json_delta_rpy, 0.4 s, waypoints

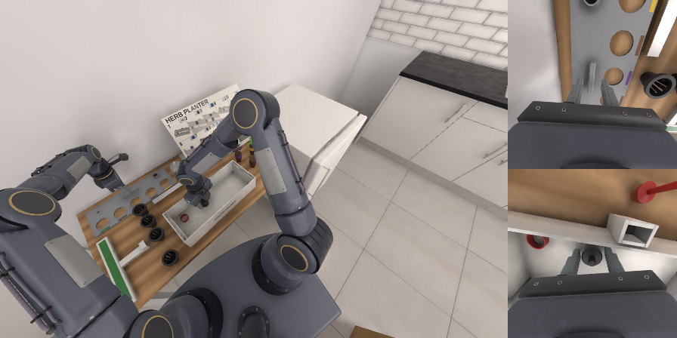R 425 -12 30, 1 0 -100, 53 -85 0, 46. L 640 268 55, 0 0 -100, -97 -26 0, 34. Base. Camera 38 -36 710, 51 -30 -81, -50 -86 0

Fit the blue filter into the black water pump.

{"right": {"position": {"x": 7.7, "y": -6.0, "z": 64.2}, "rotation": {"roll": 0.2, "pitch": 0.3, "yaw": -0.5}}, "left": {"position": {"x": 0.1, "y": 0.2, "z": -0.1}}}
